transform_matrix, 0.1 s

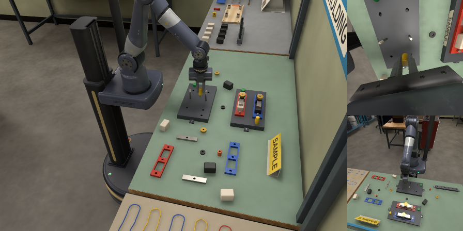R 419 -21 968, 0 1 -100, 99 17 1, 17. Base. Camera 630 -1111 1816, -23 70 -67, 96 26 -6
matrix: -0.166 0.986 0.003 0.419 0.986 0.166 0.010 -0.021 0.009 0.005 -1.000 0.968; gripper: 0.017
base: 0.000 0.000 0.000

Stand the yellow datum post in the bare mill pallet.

matrix: -0.166 0.986 0.008 0.431 0.986 0.167 -0.007 -0.068 -0.008 0.006 -1.000 0.953; gripper: 0.009
